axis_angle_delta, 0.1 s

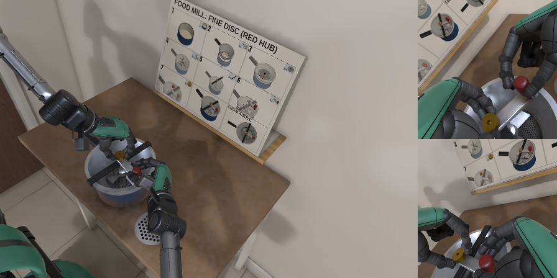R 420 -71 152, -14 90 -42, 99 16 0, 19, tips 15 29 124, 23 63 125, 7 63 125, -10 41 63, -22 39 57. L 423 3 150, -1 0 -100, -94 34 1, 20, tips 15 -29 124, 24 -64 125, 6 -64 125, -10 -43 56, -22 -42 51. Base. Camera 152 -478 804, 55 39 -74, 65 -75 10

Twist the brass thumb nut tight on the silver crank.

right position: 0.0 0.0 0.0; gripper: 1.9; thumb: -0.1 0.0 0.0; index: 0.1 0.1 0.0; middle: 0.0 -0.1 0.0; ring: 0.0 0.0 0.1; little: 0.1 0.0 0.1
left position: 0.1 0.1 0.1; rotation: -0.02 -0.01 -1.00 23.5; gripper: 0.5; thumb: 0.1 -2.1 -0.7; index: -0.2 1.1 -0.4; middle: 0.0 1.0 -0.4; ring: 0.0 0.0 0.0; little: 0.1 0.1 0.1
base: 0.0 0.0 0.0
